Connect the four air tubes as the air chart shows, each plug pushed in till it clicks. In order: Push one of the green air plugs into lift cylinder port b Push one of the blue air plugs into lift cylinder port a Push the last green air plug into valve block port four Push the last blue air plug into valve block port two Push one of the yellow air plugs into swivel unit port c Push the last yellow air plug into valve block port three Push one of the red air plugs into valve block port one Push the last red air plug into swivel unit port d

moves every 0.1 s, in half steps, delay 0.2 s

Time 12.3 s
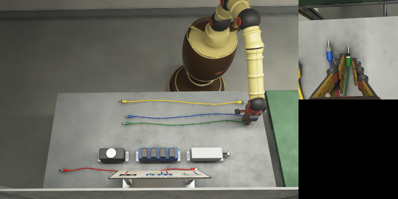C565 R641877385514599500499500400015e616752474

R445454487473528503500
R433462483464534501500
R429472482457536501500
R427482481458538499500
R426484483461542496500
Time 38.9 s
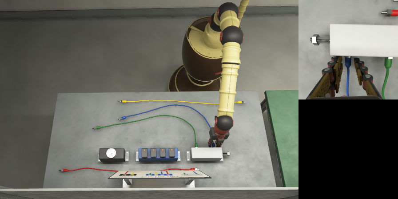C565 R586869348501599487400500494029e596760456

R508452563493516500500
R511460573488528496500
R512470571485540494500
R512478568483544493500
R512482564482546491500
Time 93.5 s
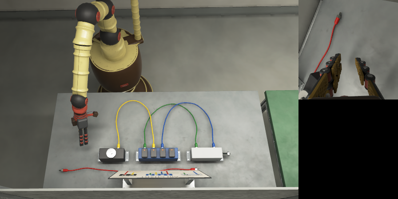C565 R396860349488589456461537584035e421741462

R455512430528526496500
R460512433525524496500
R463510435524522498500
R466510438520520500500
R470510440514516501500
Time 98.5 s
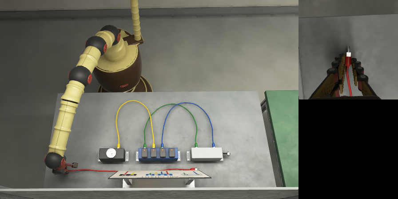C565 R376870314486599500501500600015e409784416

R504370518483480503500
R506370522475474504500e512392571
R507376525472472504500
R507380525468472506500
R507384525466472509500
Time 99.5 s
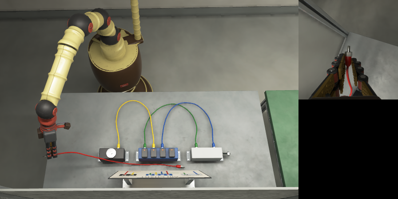C565 R378807323484586451457539582015e417737456

R507396515495476516500
R505400514501478516500
R505406514501478516500
R507412515501480516500
R507416518502482514500
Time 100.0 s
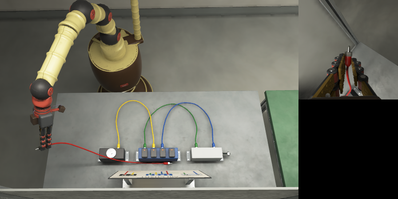C565 R380780327483580442434535567015e420729468

R506416522502482514500
R505420526502482514500
R504424535502482514500
R505428544502482514500
R502436554504482515500
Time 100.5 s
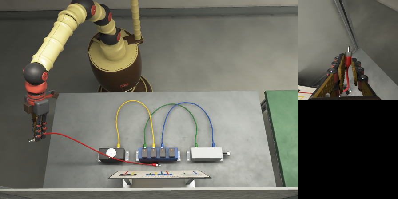C565 R381757333483578440418523553015e421726474

R501444563505482516500
R501456570507482518500
R500464577508484516500
R499474589509484514500
R499482596510484513500
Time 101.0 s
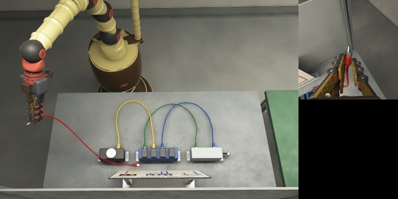C565 R381745347481578440409509540015e424722484

R499490606514482515500
R500496614516478519500
R503506624519476519500
R507514629523478517500
R510524632526478512500
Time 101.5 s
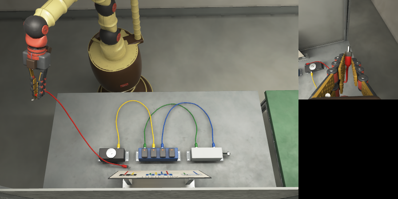C565 R380743378479581445403489521015e432718509

R517532629530480507500
R529544623532480501500
R543554614535482496500
R563566589536482492500
R580574559533482489500
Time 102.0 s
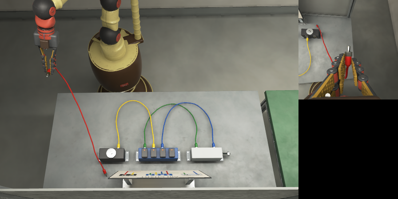C565 R387753411483591462402481498015e440719528

R595580523526484489500
R604580494516484489500
R606578474507486490500
R609576461499488492500
R606572451490490493500
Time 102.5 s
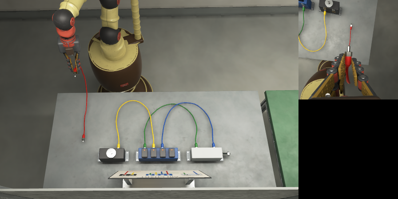C565 R409772416493597478402489482015e438720532

R605570446486492492500
R604570443483494490500
R606570441478496489500
R604570443475498487500
R603570444473498483500
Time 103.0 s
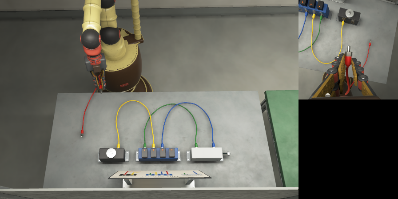C565 R437792402500595469403492476015e433721529

R602572449474500481500
R603576452479500482500
R603578454481500481500
R603582459485500479500
R603584464491502481500
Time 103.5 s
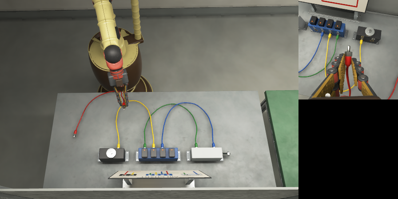C565 R467814387513585449403501477015e432723518

R603586469499502484500
R601588470510502490500
R599588474521504495500
R596588474529506501500
R595588473532506507500
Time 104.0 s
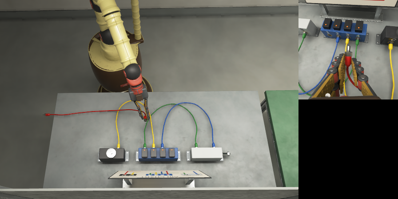C565 R492835379519585451403510479015e439726500

R591586468532506511500
R585582463530506513500
R573570455525506513500
R562558449517506510500
R551542448511506506500
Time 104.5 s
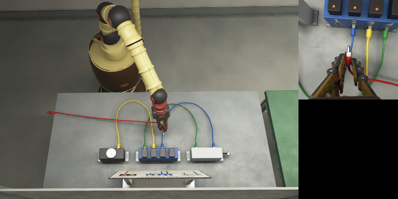C565 R516859370507597478401505488015e460738467

R541526451506506502500
R517516463
R502506474501500498500
R495496486
hold
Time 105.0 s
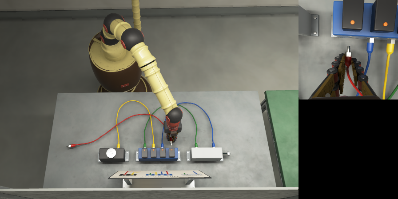C565 R526869358501599487400500491015e474754449

R499498502
hold
hold
hold
hold
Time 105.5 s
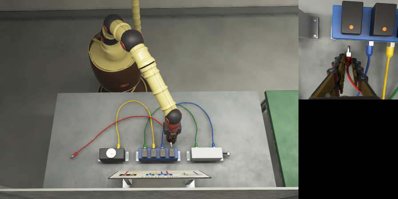C565 R526869357502599487400500491015e474755447

R494496498
hold
hold
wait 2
R497496498
R498496493502500501500
